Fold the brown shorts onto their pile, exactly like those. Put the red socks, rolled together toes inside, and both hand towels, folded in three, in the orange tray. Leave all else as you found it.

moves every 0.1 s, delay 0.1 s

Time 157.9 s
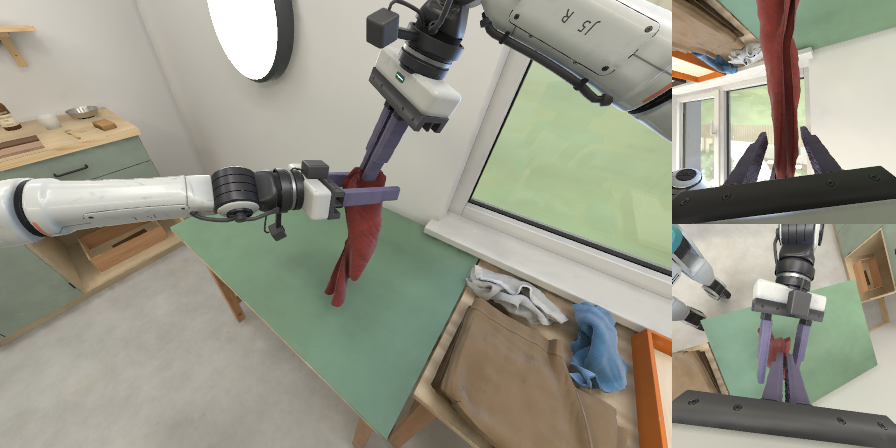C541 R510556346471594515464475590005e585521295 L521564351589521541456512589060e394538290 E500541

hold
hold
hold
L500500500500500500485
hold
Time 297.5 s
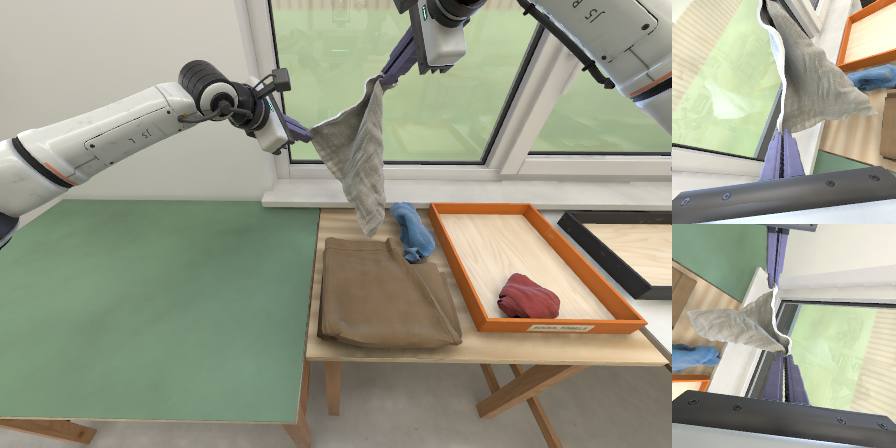C541 R522526392474562574480422559004e584523296 L479556397541553574541562433003e401538294 E500541

R503492500501500500500 L492473496502504511500
R503492499 L493473496503504511500
R503493499 L493473497503504511500
R503493500 L494473497503503510500
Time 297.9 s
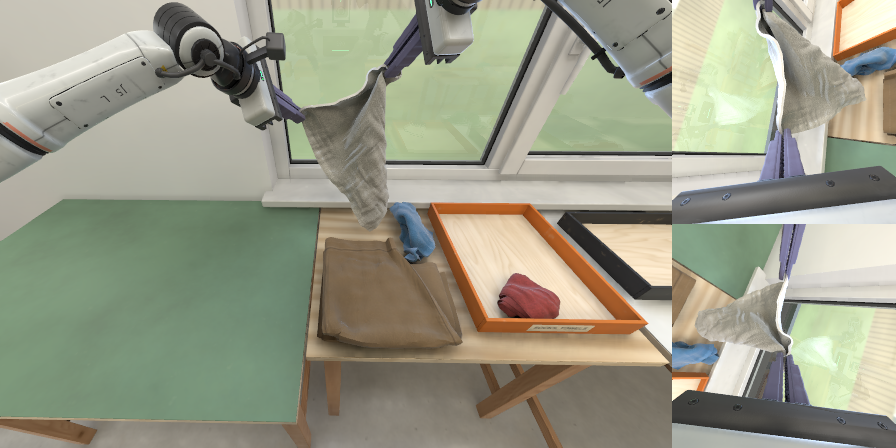C541 R523522392474562575480421558004e584521295 L476545395536557574526570433003e401530294 E500541

R503493500 L495473497503503510500
R502492499 L496473496503504511500
R502492499 L497474497502504511500
R502492499 L498475497502504511500
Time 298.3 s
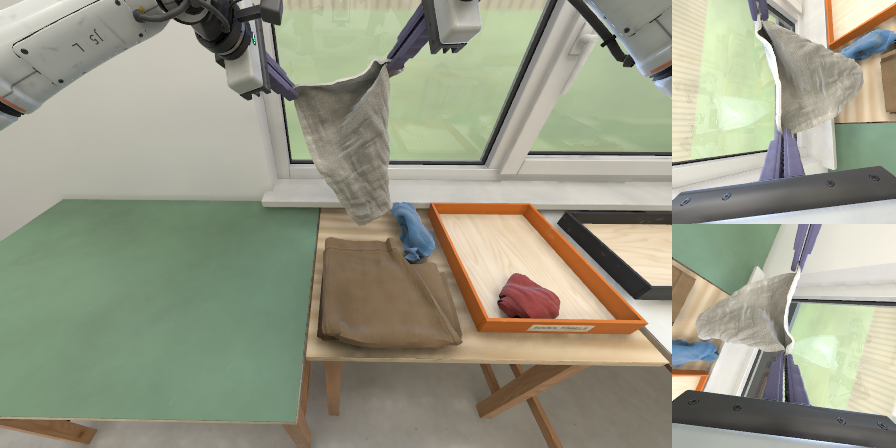C541 R525519392475562575480421558004e584519295 L473531394530560574509576436003e405520293 E500541

R503493500 L497475497503503511500
R503492500 L498475497503503510500
R503492499 L498476497503503510500
R502493499 L499479497503503509500
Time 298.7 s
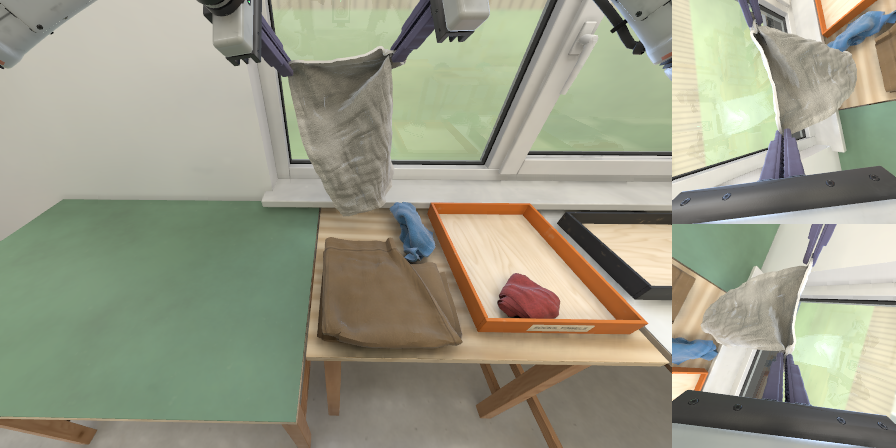C541 R526516391474562575480421558004e583517294 L472521392525561575495578438003e408514293 E500541

R502495500 L499482498502503508500
R501496500 L500487498501503506500
R501497500 L500491499501502504500
L500495500
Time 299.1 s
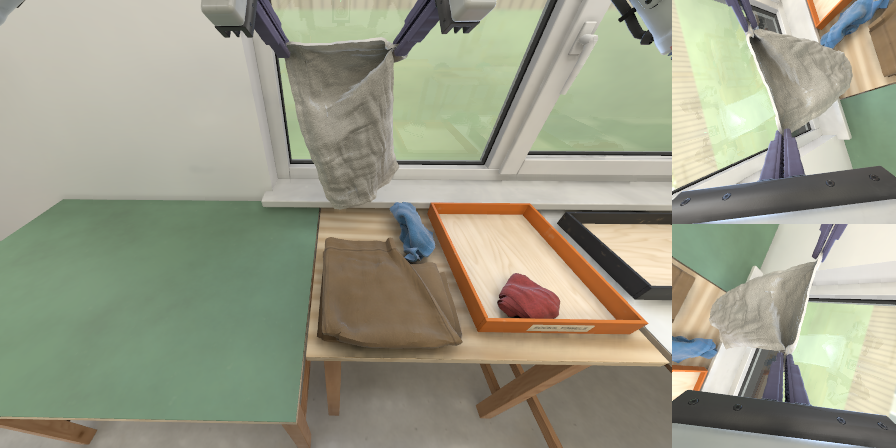C541 R526514391475562575480421558004e583516294 L472514391522561576484579441003e412509292 E500541

L500498500
hold
hold
hold
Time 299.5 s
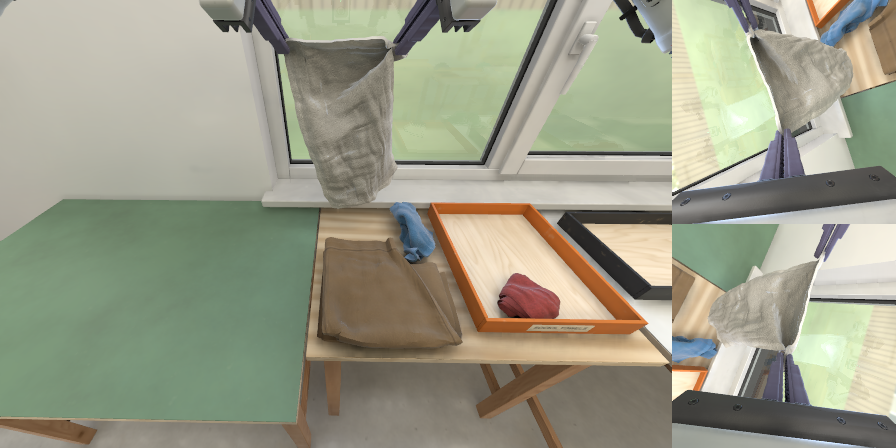C541 R526513391475562575480421558004e583516294 L472513391522561576483579441003e412508292 E500541

hold
hold
hold
hold
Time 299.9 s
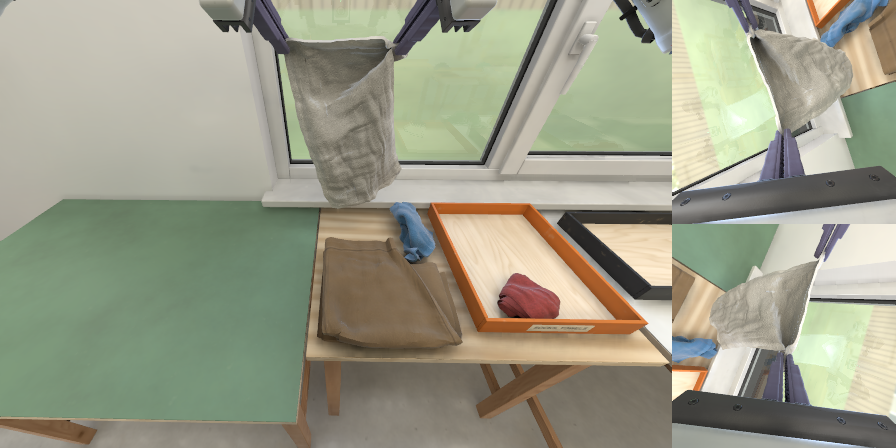C541 R526514391475562575480421558004e583516294 L472513391522561576483579441003e412508292 E500541

hold
hold
hold
hold
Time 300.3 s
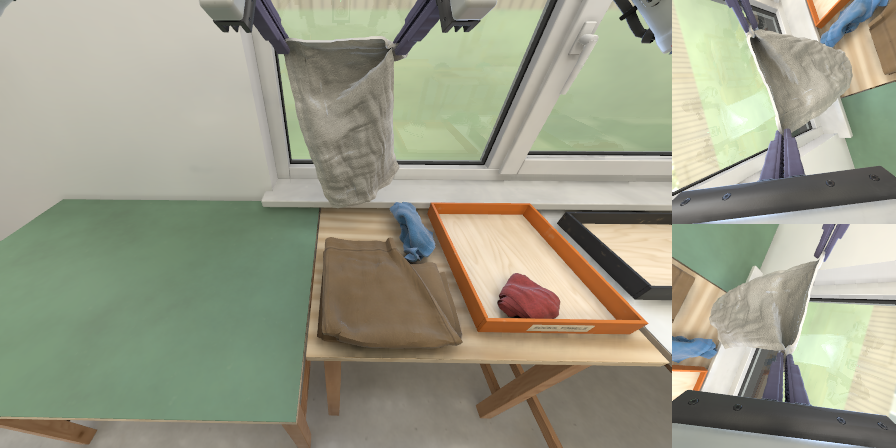C541 R527514391475562575480421558004e583516294 L472513391522561576483579441003e412508292 E500541

hold
hold
hold
hold
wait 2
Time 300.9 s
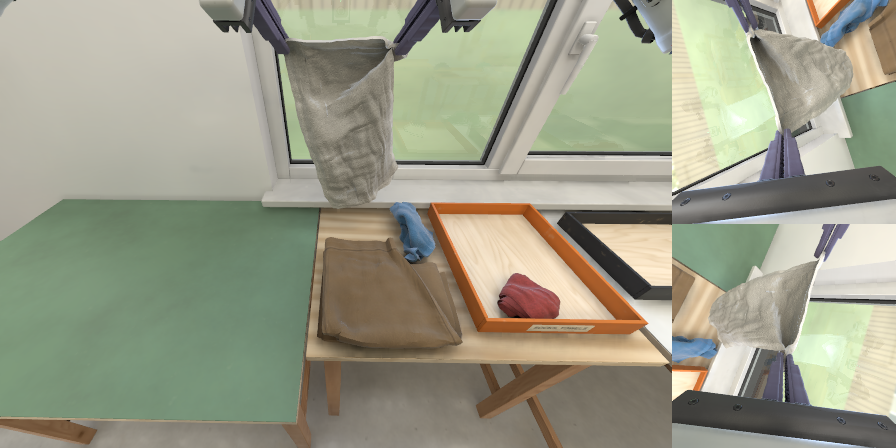C541 R527514391475562575480421558004e583516294 L472513391522561576483579441003e412508292 E500541

hold
hold
hold
hold
B500500501
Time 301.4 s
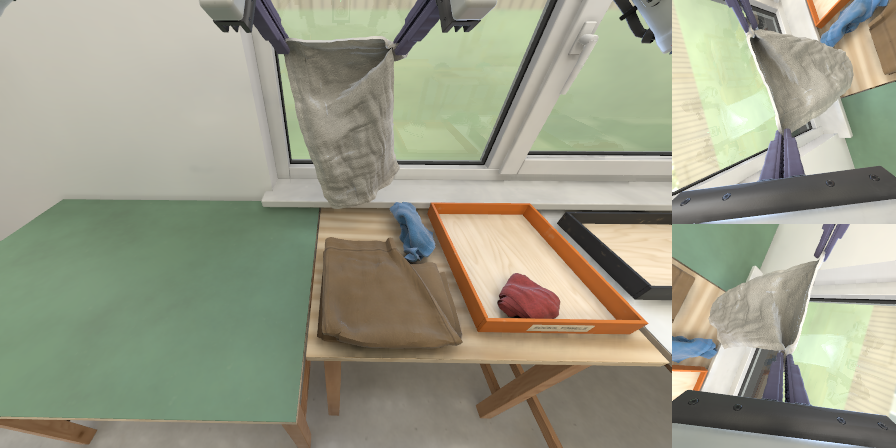C541 R527514391475562575480421558004e583516294 L472513391522561576483579441003e412508292 E500541

B500500508
B500500521
R498499500 L498500500 B500500535
B500500547
